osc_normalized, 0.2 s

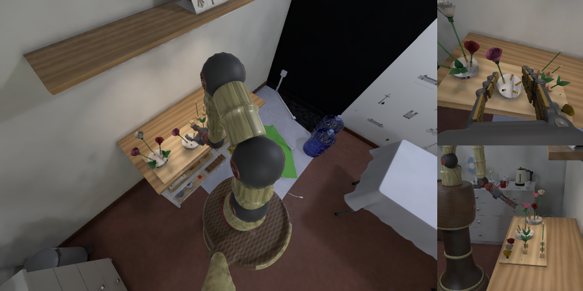R 565 -117 256, 81 4 -58, 20 -96 21, 59. Base. Camera 24 146 1092, 37 -34 -87, -68 -74 0

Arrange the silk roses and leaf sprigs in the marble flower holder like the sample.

[-0.059, -0.267, -0.141, 0.085, -0.013, -0.086, 0.11, 0.000, 0.000, 0.000]
